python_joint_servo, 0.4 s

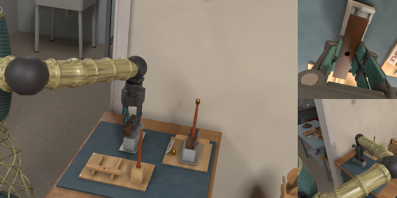R joints 104 11 75 94 103 77 -22, 690 173 104, 0 0 -100, 98 21 0, 29. Torso joints 567. Camera 1368 -1217 959, -36 82 -43, 89 44 8
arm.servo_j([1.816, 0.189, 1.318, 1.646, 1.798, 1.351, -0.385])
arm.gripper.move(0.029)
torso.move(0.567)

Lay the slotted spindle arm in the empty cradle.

arm.servo_j([1.811, 0.172, 1.320, 1.612, 1.801, 1.356, -0.411])
arm.gripper.move(0.019)
